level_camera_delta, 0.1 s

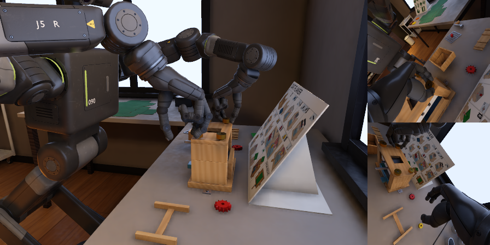R -6 156 473, 0 100 0, 96 0 29, 40, tips 15 19 124, 24 74 125, 6 74 125, -10 40 66, -21 39 59. L 140 212 777, 0 100 0, 77 0 -64, 17, tips 14 -31 124, 24 -62 125, 6 -65 125, -10 -43 56, -22 -42 51. Base. Camera 377, -1 28 96, 100 2 0

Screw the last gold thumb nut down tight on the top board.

R500500500500500500501t500500500i500500500m500500500r500500500l499500500 L499498498500485500486t499499500i500500500m500501500r500501500l500500500 B500500500
